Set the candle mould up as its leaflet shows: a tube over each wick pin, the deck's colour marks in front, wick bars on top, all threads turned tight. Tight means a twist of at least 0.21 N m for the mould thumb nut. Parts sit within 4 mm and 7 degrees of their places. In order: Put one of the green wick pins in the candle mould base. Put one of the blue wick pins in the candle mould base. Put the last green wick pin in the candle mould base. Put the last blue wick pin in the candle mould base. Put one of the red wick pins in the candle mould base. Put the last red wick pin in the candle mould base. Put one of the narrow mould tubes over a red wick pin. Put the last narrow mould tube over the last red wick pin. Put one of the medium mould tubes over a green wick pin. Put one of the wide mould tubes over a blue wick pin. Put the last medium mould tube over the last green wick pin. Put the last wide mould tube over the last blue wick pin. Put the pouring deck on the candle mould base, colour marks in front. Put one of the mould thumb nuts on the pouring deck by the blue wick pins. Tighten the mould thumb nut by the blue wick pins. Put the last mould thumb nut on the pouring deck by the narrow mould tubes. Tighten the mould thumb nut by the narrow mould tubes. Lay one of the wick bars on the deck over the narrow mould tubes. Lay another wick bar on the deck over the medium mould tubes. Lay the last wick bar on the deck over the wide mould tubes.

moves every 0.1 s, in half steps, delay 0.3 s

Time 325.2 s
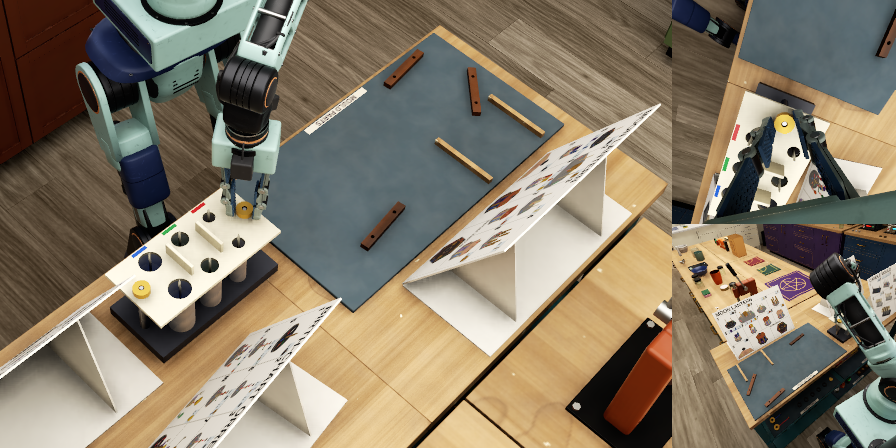C554 R496851510500600501600500491036e518750588

R500500500500432500500
R498498500500402500500
R500498500500394500500
R502500500500394500500
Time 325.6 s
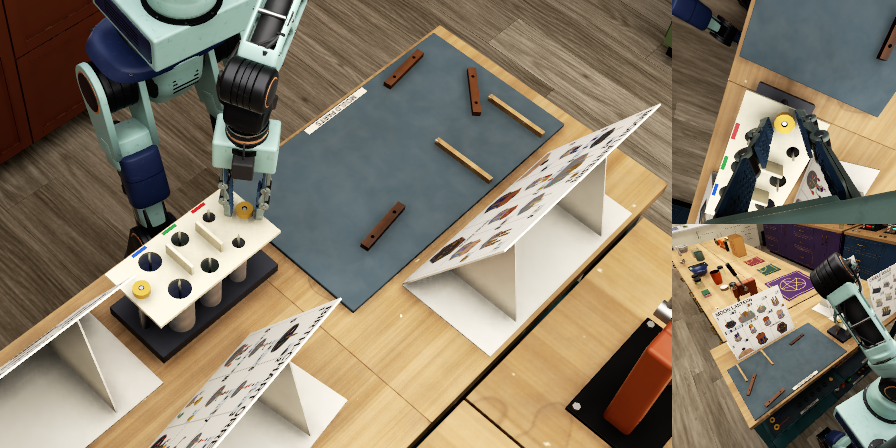C554 R497851510500600501600500505036e516748588

R500500500500390500500
R500500500500392500500
R500500500502392500500
R500500500502392500500
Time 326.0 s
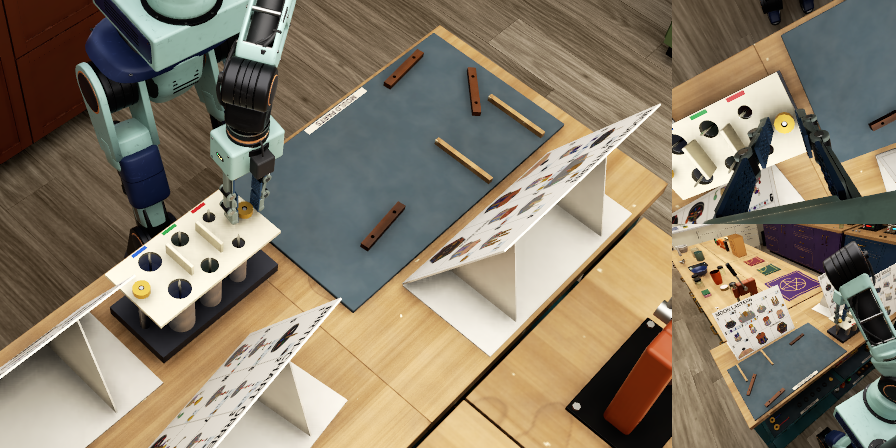C554 R497851510499600501565500576036e507742587

R500498500500390498500e468486495
R500498500500392498500
R502500500500392500500
R500500500500392500500
